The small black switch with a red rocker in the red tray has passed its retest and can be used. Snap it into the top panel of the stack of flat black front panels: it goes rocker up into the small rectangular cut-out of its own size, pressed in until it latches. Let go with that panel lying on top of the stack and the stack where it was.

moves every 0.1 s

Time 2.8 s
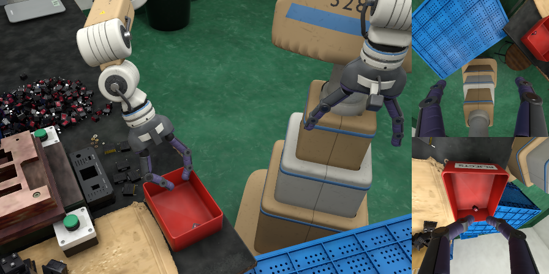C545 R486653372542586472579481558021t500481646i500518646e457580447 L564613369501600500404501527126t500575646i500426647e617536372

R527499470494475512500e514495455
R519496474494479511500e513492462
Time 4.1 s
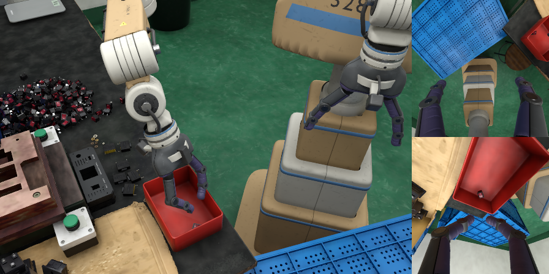C545 R494652360534591478556500583021t500481646i500518646e463575428 L564613369501600500404501527126t500575646i500426647e617536372

hold
hold
hold
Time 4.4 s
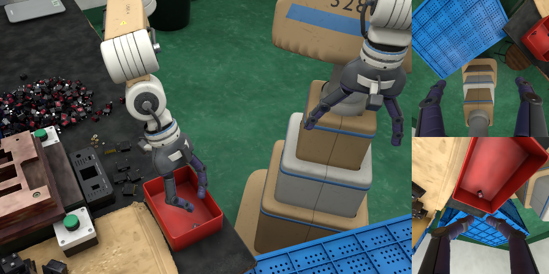C545 R494651361534591478556500583021t500481646i500518646e463575428 L564613369501600500404501527126t500575646i500426647e617536372

R502504501
R501511501499500500500
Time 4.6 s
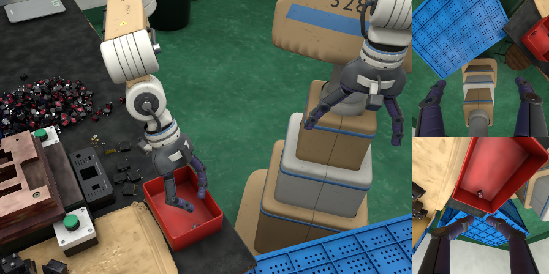C545 R494652361534591478556500583021t500481646i500518646e463576428 L564613369501600500404501527126t500575646i500426647e617536372

R500519501
R499526500499501499500
